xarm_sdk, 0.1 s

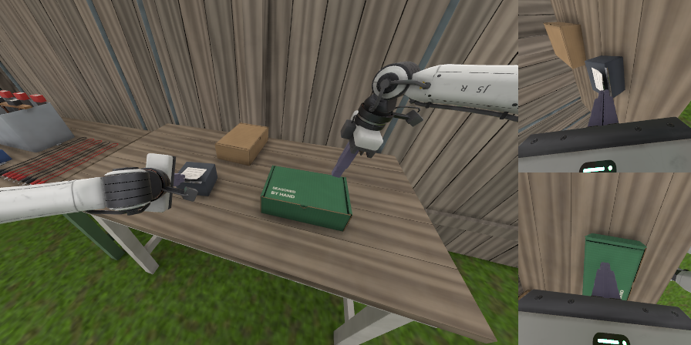R 567 -227 147, 14 11 -98, -96 26 -11, 0. L 566 259 118, 80 14 -59, -60 10 -79, 0. Base. Camera 156 2 472, 78 1 -62, 2 -100 0
right.set_servo_cartesian([567.4, -226.7, 147.4, -173.7, 8.0, -104.1])
right.set_gripper_position(0)
left.set_servo_cartesian([565.9, 258.8, 117.9, -126.7, 9.2, -86.8])
left.set_gripper_position(1)
base.move(0.0, 0.0, 0.0)

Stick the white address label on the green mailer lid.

right.set_servo_cartesian([567.3, -226.9, 147.7, -173.7, 8.0, -104.1])
right.set_gripper_position(3)
left.set_servo_cartesian([550.6, 254.9, 154.8, -127.2, 9.3, -88.7])
left.set_gripper_position(0)
